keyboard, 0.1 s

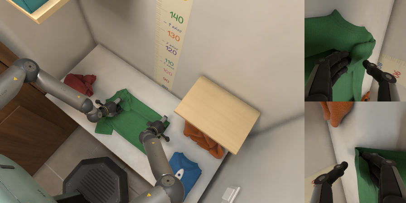R 75 1133 297, 41 74 53, -46 67 -58, 36, tips 0 -28 145, 23 26 147, 0 26 147, -23 26 147. L -189 1131 407, 42 74 52, 45 -67 59, 36, tips 0 28 145, 23 -26 147, 0 -26 147, -23 -26 147. Base. Camera 1176, 1 94 35, 100 -1 0

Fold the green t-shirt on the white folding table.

R> a6 r4 s7 x1 L> a6 r4 s8 x1
